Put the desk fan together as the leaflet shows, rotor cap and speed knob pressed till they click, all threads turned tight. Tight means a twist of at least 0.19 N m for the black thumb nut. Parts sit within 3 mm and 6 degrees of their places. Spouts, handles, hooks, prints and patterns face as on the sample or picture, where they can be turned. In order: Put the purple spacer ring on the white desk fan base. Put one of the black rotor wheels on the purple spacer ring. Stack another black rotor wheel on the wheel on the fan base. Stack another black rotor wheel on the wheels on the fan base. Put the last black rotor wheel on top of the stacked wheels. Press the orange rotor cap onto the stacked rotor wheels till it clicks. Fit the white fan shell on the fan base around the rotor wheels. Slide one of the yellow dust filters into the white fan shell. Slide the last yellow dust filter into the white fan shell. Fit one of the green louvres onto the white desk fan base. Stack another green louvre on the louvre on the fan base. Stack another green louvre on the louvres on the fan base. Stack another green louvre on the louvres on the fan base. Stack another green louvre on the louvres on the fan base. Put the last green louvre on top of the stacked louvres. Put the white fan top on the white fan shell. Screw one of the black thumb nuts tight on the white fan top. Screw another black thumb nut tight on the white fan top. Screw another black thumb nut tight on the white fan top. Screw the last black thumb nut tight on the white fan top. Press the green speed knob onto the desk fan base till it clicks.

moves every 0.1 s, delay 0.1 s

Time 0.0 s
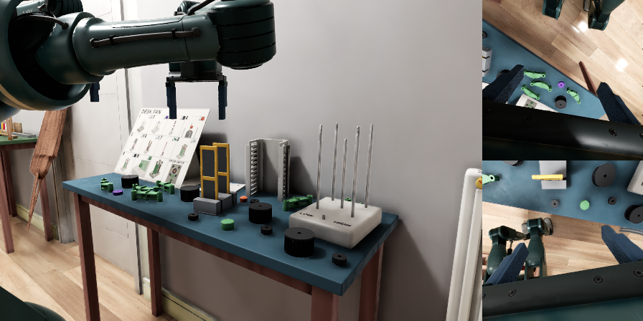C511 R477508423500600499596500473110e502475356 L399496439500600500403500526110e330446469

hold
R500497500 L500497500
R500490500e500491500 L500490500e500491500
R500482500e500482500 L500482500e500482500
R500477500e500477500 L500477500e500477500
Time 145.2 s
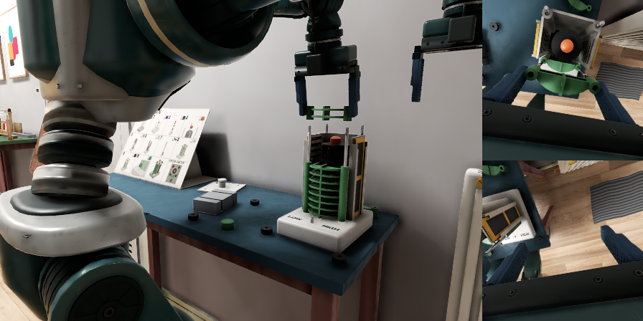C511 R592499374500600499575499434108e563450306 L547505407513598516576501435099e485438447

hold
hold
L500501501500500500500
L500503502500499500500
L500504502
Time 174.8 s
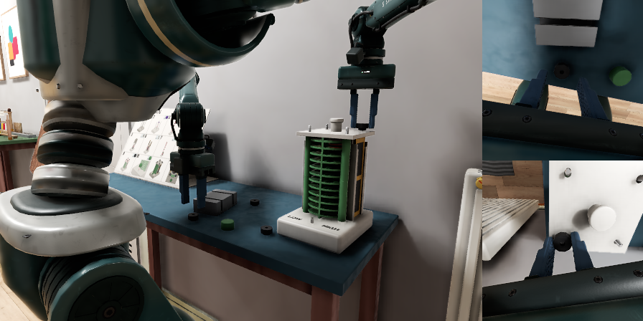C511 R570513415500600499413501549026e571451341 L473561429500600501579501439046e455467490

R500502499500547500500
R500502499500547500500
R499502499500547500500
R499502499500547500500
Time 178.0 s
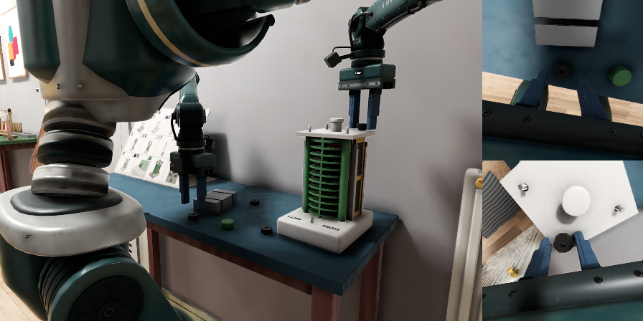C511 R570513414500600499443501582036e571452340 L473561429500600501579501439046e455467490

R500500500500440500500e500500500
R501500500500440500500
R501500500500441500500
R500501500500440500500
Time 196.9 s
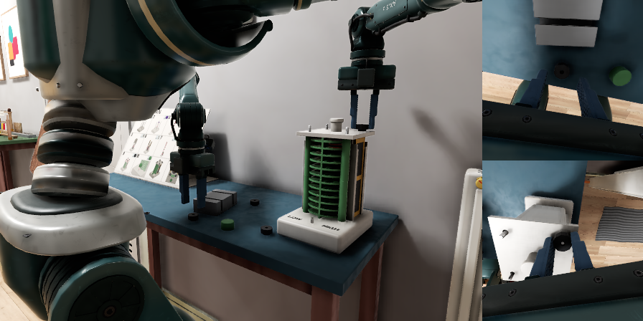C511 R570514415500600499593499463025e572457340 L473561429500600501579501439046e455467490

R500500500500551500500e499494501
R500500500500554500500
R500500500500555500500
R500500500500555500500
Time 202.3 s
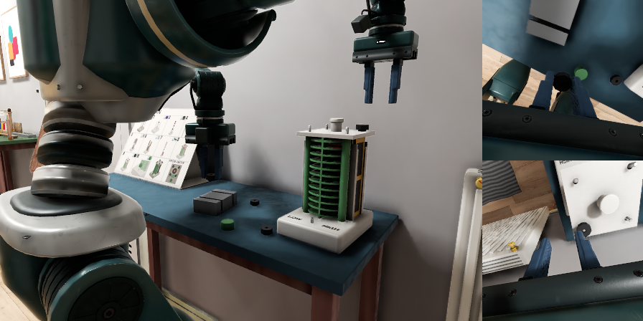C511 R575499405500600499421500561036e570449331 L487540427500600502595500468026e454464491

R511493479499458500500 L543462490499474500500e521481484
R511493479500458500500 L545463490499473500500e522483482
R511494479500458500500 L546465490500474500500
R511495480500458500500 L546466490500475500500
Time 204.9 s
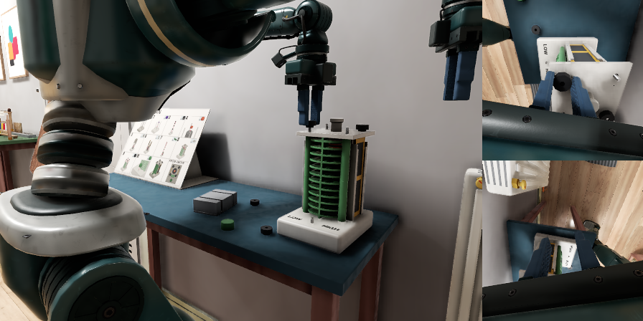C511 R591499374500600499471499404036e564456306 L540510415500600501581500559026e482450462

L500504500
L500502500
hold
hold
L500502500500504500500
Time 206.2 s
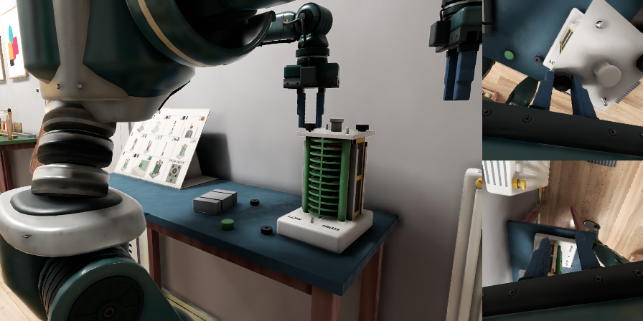C511 R591499374500600499471499404036e564456306 L540511415500600500589500454026e482454462

L500501501500550500500
L500501501500549500500
L500501501501549500500
L500502501501549500500
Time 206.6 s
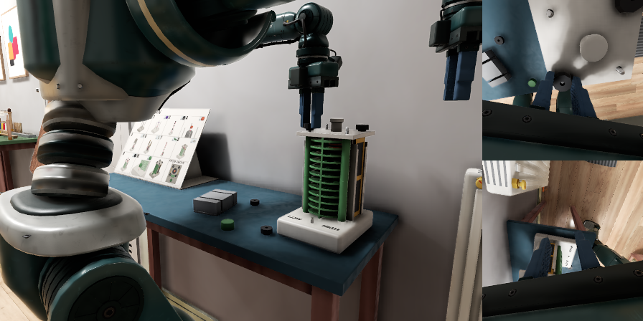C511 R591499374500600499471499404036e564456306 L540511415500600500536500407026e482455463

L500502501500549500500
L500502501500548500500
L500501501501549500500
L500501501501549500500
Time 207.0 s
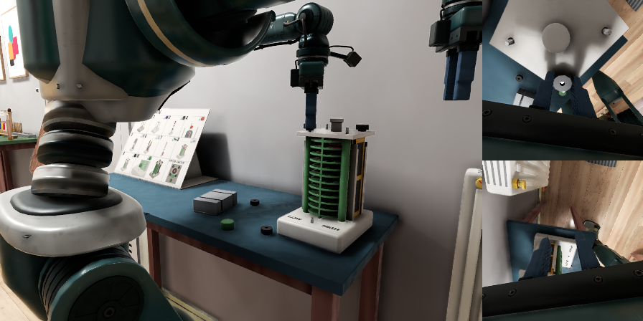C511 R591499374500600499471499404036e564456306 L540511415500600500466500406026e482457462

L500501501500549500500
L500501501500549500500
L500501501501549500500
L500501502500549499500
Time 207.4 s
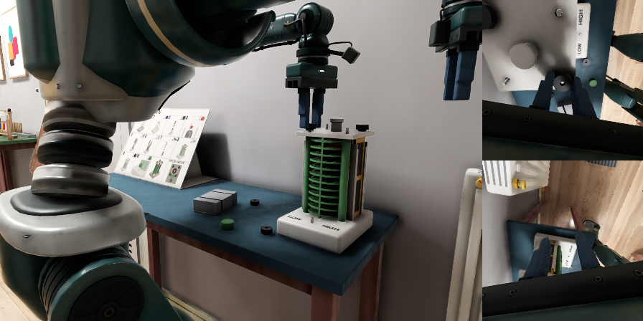C511 R591499374500600499471499404036e564456306 L540511414499600500412499452026e482458462

L500501502500548499500
L500501502501548500500
L501502502501548499500
L501501502501549499500
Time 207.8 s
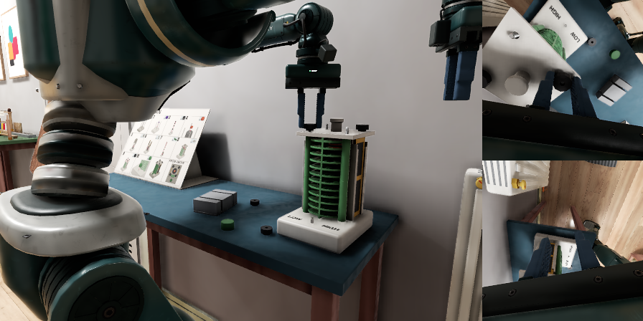C511 R591499374500600499471499404036e564456306 L540511414499600500402499521026e482459463

L501501502501549499500
L501501502500548499500
L501501501500549499500
L501501501500549499500
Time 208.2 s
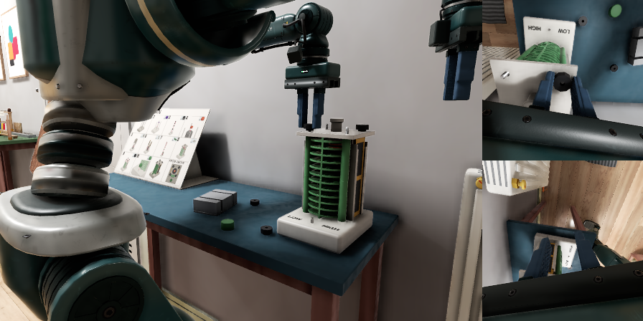C511 R591499374500600499471499404036e564456306 L539511415499600500440499580026e482459463

L501501501500549499500
L501501501500548499500
L501502501500548499500
L501501501500549499500
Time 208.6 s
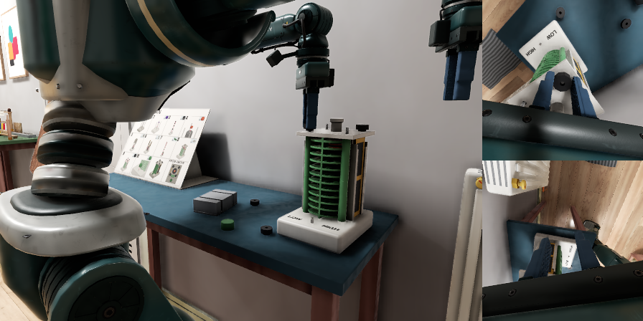C511 R591499374500600499471499404036e564456306 L539511415499600501508499600026e482460463

L501501501500544499500
L501501501500527500500
hold
hold
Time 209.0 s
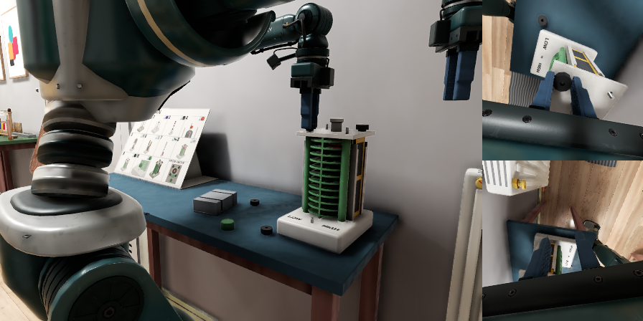C511 R591499374500600499471499404036e564456306 L539511415499600501556500583026e482460463

L501501500500500500510
hold
hold
L500500500
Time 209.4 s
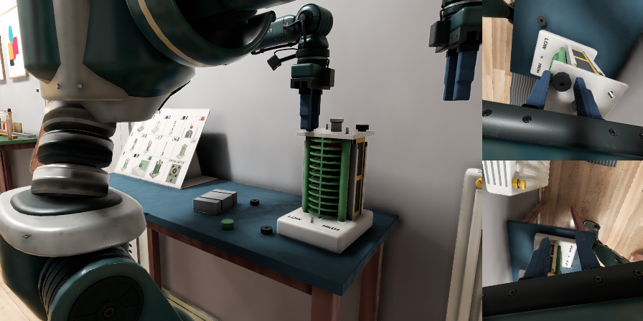C511 R591499374500600499471499404036e564456306 L540512415499600501556500583036e483460463

hold
L500500500500490499500
L500500500500476499500
L500500500499462500500
L500500500499449500500
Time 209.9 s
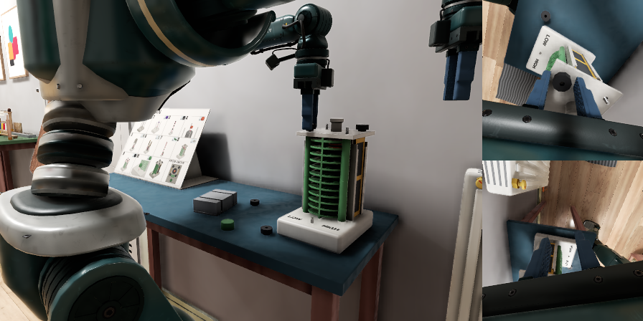C511 R591499374500600499471499404036e564456306 L540512415500600501535499593036e482460463

L500500500500443500500
L500500500500441500500
L500500499500440500500
L500500500499441500500
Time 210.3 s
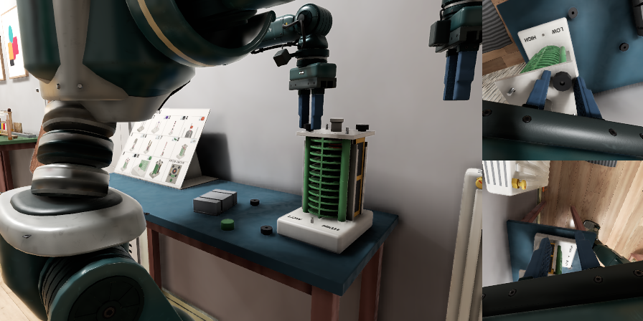C511 R591499374500600499471499404036e564456306 L540512415500600501454499589036e482459463

L500500500499441500500
L500500500500440500500
L501500500500440500500
L501500500500441500500
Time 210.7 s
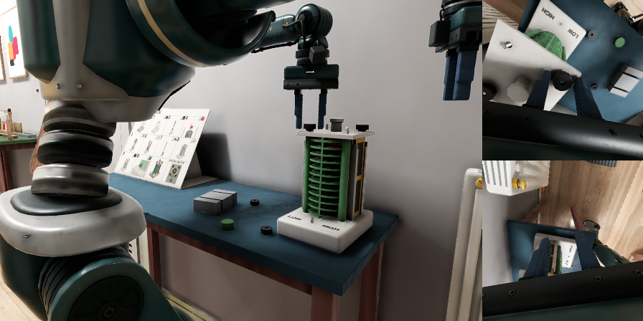C511 R591499374500600499471499404036e564456306 L540512415500600501402500522036e482459463

L500500500500441500500
L500500500500441500500
L500500500500440500500
L500500500500440500500
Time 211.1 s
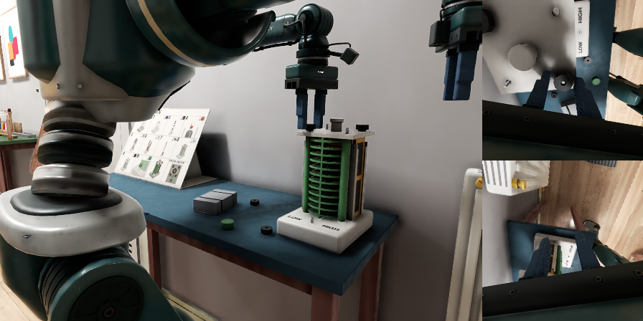C511 R591499374500600499471499404036e564456306 L540511415499600501420500439036e482457462

L500500500500440500500
L500500501500441499500
L500500501500440499500
L500500500500440500500
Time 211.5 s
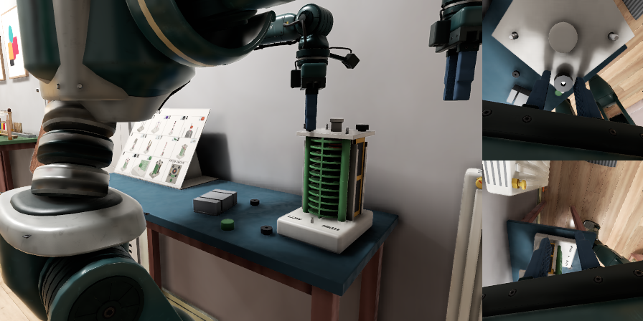C511 R591499374500600499471499404036e564456306 L540512415500600501496501400036e482456462

L500500500500441500500
L499500500500440500500
L499500500500440500500
L500500500500440500500
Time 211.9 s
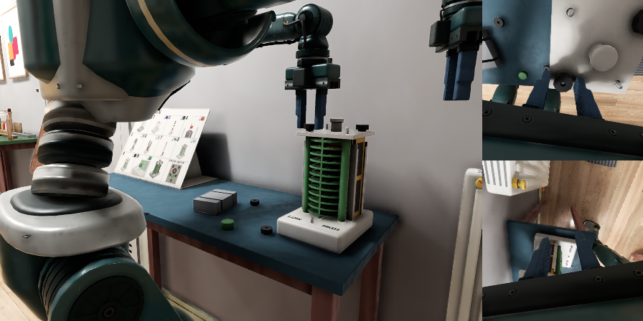C511 R591499374500600499471499404036e564456306 L540511415500600501574501433036e482454462

L500500500500441500500
L499500500500441500500
L499500500500451500500
L500500500500468500500
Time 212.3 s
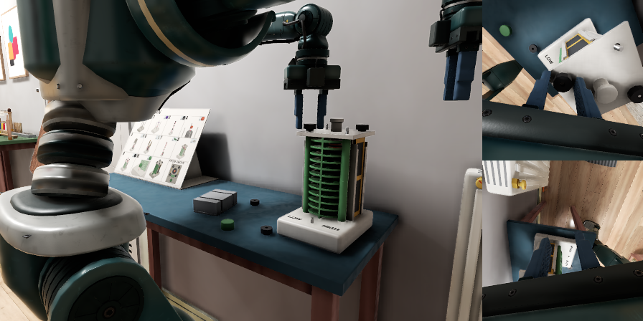C511 R591499374500600499471499404036e564456306 L540511415500600501599500513036e482452462

L500500500500483500500
hold
hold
L500500500500500500483
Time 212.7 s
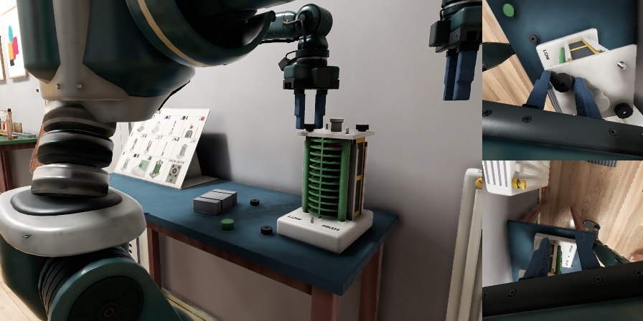C511 R591499374500600499471499404036e564456306 L540511415500600501594500534036e482451462

hold
hold
hold
hold
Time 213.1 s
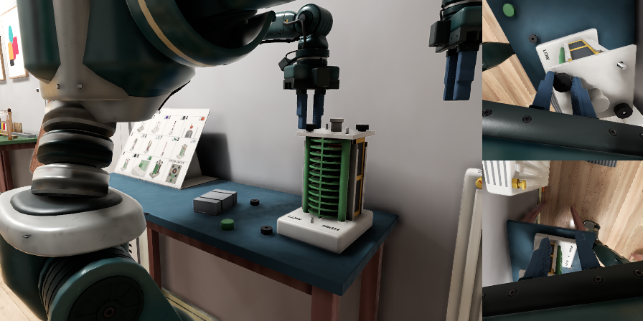C511 R591499374500600499471499404036e564456306 L540511415500600501594500534026e482451462

L500501500500500500492
L500501500500501500500
L500500500500515500500
L500500500500536500500
L500500500500549500500
L500500500500554500500
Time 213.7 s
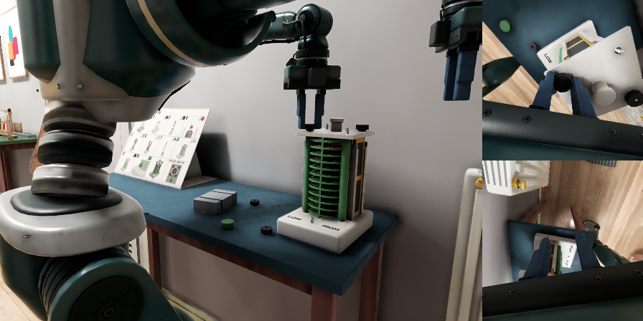C511 R591499374500600499471499404036e564456306 L540511415500600501600500501026e482452462

L500500500500555500500
L500500500500555500500
L500500500500555500500
L500500500500555500500
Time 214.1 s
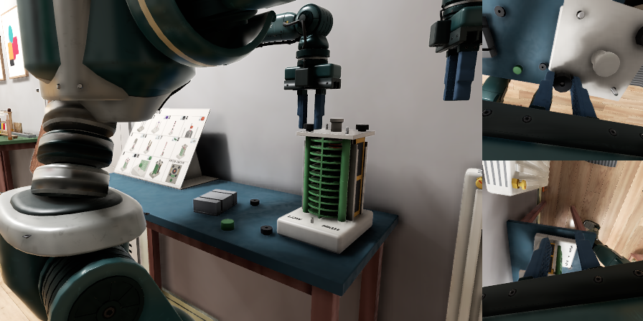C511 R591499374500600499471499404036e564456306 L540512415500600501570500428026e482454462

L500500500500555500500
L499500501500554500500
L499500501500555500500
L499500501500555500500
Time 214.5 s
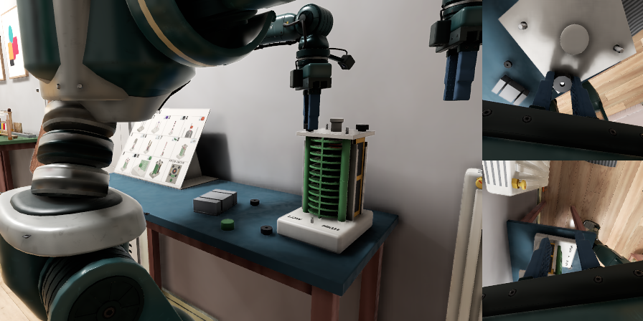C511 R591499374500600499471499404036e564456306 L540512415500600500496500400026e482456462

L499500501500554500500
L500500501501554500500
L500500501501555500500
L500499502500555500500
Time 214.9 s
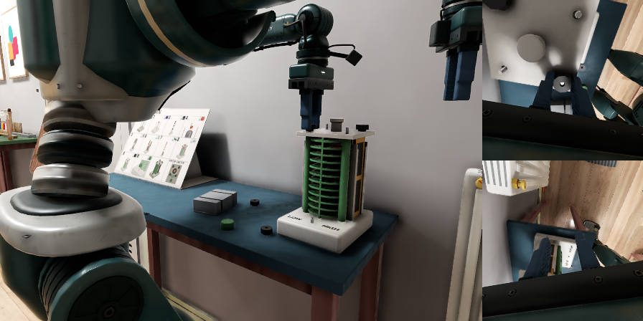C511 R591499374500600499471499404036e564456306 L540512414500600500426500433026e482457462

L500499502501555500500
L500499502501554500500
L500499502501555500500
L500499502501555500500
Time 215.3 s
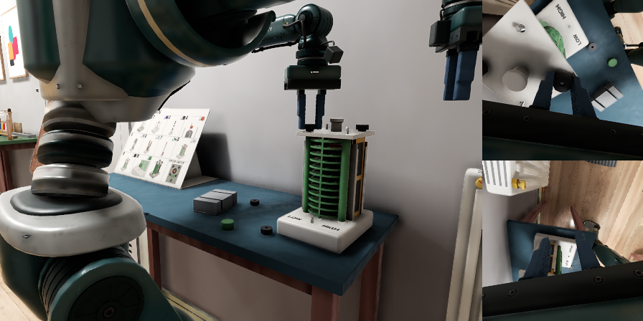C511 R591499374500600499471499404036e564456306 L540512414500600500400500507026e482458463

L501499502501555500500
L501499502501555500500
L501499502500555500500
L501499502500555499500
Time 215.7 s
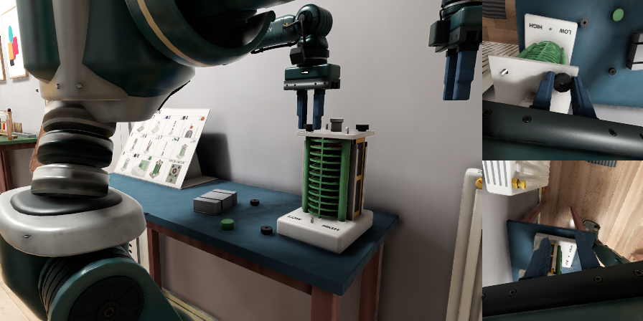C511 R591499374500600499471499404036e564456306 L539512415499600500437500578026e482459463

L501499502501555499500
L501499501500555499500
L501499501500555499500
L501499501500554499500
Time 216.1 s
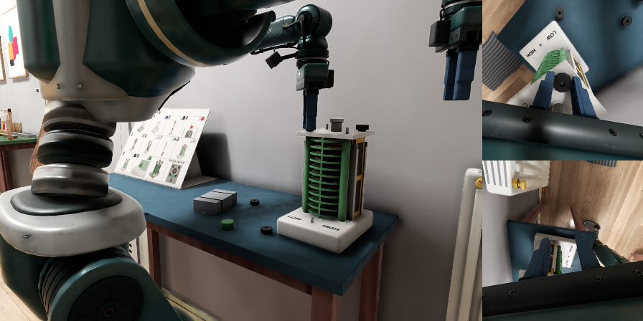C511 R591499374500600499471499404036e564456306 L539512415499600500513500599026e482460463

L501499501500541499500
L501499500500519499500
hold
L501499500
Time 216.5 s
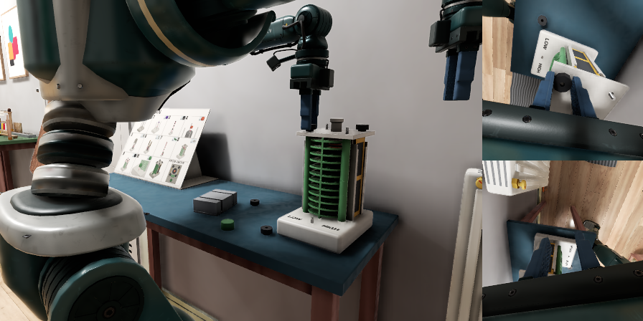C511 R591499374500600499471499404036e564456306 L539512415499600500556500583026e482460463

L501499500500500500510
hold
hold
L500500500
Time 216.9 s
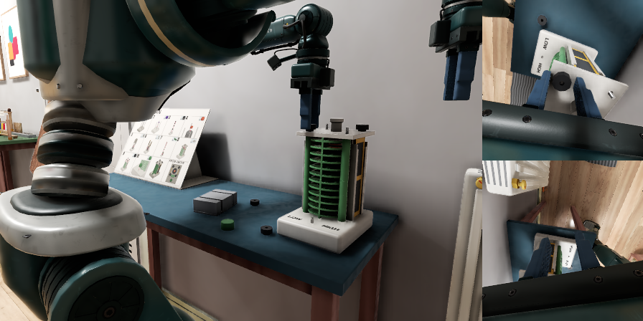C511 R591499374500600499471499404036e564456306 L540512415499600500556500583036e482460463

hold
L500500500500491499500
L500500500500477500500
L500500500500461500500
L500500500500449500500
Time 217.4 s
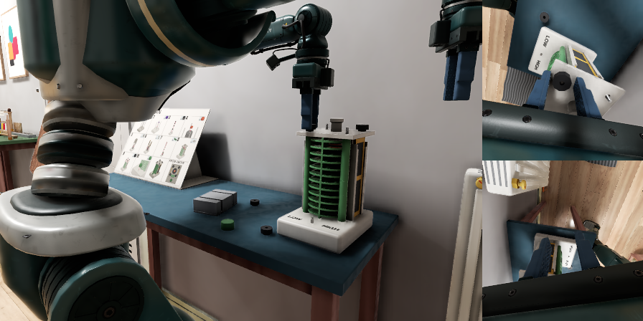C511 R591499374500600499471499404036e564456306 L540511415500600500543500590036e482460463

L500500500500443500500
L500500500500440500500
L500500499500440500500
L500500499500440500500
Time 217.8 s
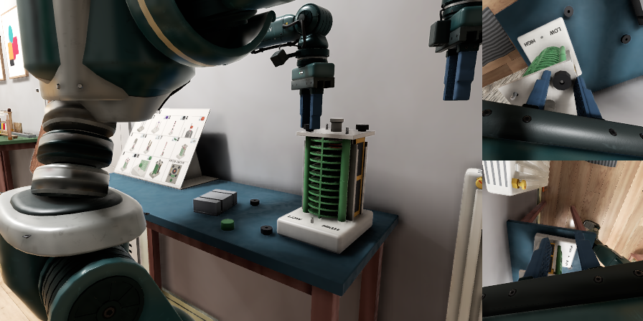C511 R591499374500600499471499404036e564456306 L540511415500600501465499594036e482459463

L500500500499440500500
L500500500499441500500
L500500500500440500500
L501500500500441500500
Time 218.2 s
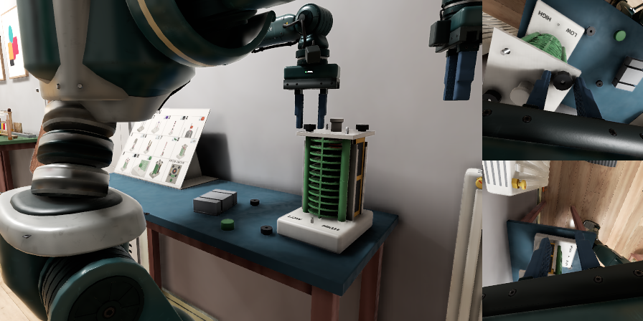C511 R591499374500600499471499404036e564456306 L540511415500600500405500533036e482458463

L501500500500441500500
L500500501500441500500
L500500500500441500500
L500500500500440500500
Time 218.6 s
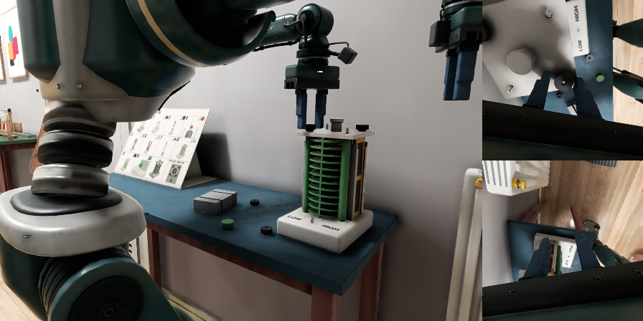C511 R591499374500600499471499404036e564456306 L540511415499600501414500449036e482457462

L500500500500441500500
L500500501500440499500
L500500501500441499500
L499500500500440500500
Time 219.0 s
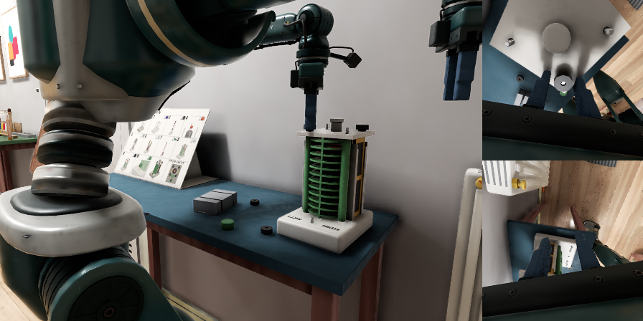C511 R591499374500600499471499404036e564456306 L540511415500600500485500401036e482456462

L499501500500440500500
L500501500500441500500
L500500500500440500500
L500500500500440500500
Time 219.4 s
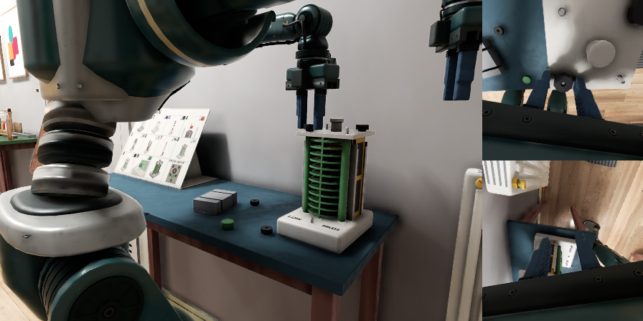C511 R591499374500600499471499404036e564456306 L540512415500600501566501425036e482454462

L499500500500441500500
L499500500499440500500
L500500500500451500500
L500500500500468500500
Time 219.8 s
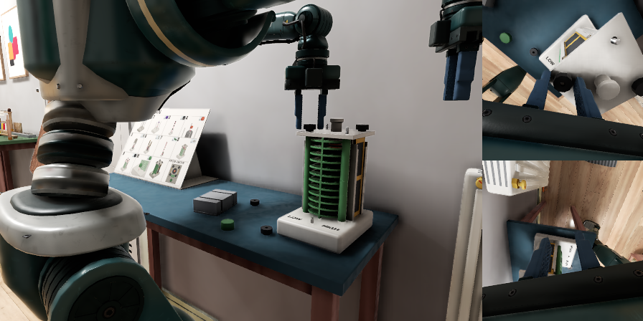C511 R591499374500600499471499404036e564456306 L540512415500600500600500503036e482452462

L500500500500484500500
L500500500500494500500
hold
L500500500500500500500
